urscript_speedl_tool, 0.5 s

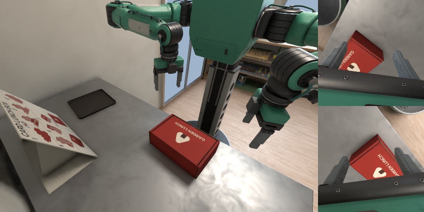R 38 337 575, 0 100 -1, 95 0 30, 90. L 280 345 317, -6 100 6, -23 4 -97, 90. Base. Camera 570, 0 62 79, 100 0 0

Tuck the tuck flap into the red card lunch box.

speedl(in_tool([0.000, 0.001, -0.001, 0.00, 0.01, 0.01]), a=5) # right
rq_move(47) # right
speedl(in_tool([0.001, 0.000, 0.000, 0.00, 0.00, 0.00]), a=5) # left
rq_move(46) # left
set_base([0.000, 0.000, 0.000])
